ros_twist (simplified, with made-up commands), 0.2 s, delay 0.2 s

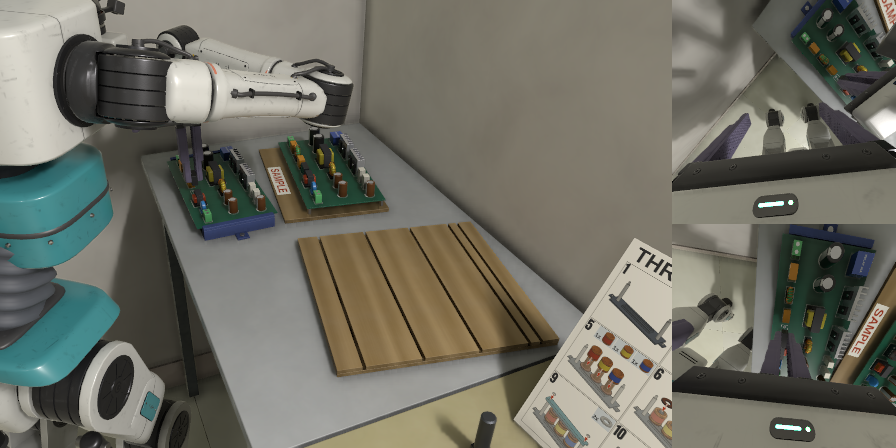R 372 -139 70, 0 0 -100, 60 -80 0, 11. L 345 22 176, 0 0 -100, 0 -100 0, 128. Base. Camera -607 -643 643, 82 17 -54, 23 -97 3

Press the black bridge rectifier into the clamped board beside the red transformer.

right_twist: {linear: {x: 0.000, y: 0.000, z: -0.010}, angular: {x: 0.00, y: 0.00, z: 0.00}}
right_gripper: {position: 0.000}
left_twist: {linear: {x: 0.000, y: 0.000, z: 0.000}, angular: {x: 0.00, y: 0.00, z: 0.00}}
left_gripper: {position: 0.128}
cmd_vel: {linear: {x: 0.000, y: 0.000}, angular: {z: 0.00}}
